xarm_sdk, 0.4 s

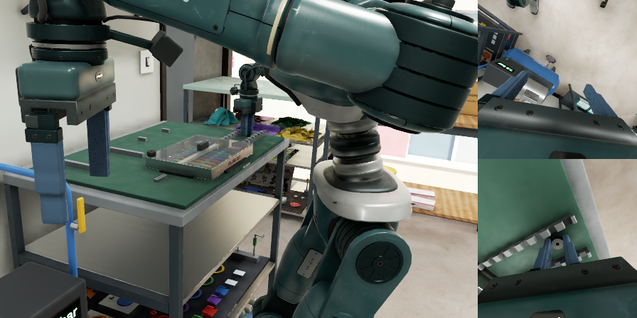R 188 -658 868, 0 -1 -100, -61 -79 1, 22. L 360 478 1089, 0 0 -100, 0 100 0, 110. Base. Camera 203 885 1251, 1 -95 -30, -100 -2 4
right.set_servo_cartesian([188.3, -657.6, 868.1, 179.7, 0.0, -37.7])
right.set_gripper_position(171)
left.set_servo_cartesian([359.9, 478.4, 1089.0, -180.0, 0.0, -180.0])
left.set_gripper_position(850)
base.move(0.0, 0.0, 0.0)

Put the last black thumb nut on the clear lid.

right.set_servo_cartesian([188.5, -656.5, 917.9, 179.7, -0.1, -36.2])
right.set_gripper_position(2)
left.set_servo_cartesian([360.0, 478.4, 1089.0, -180.0, 0.0, -180.0])
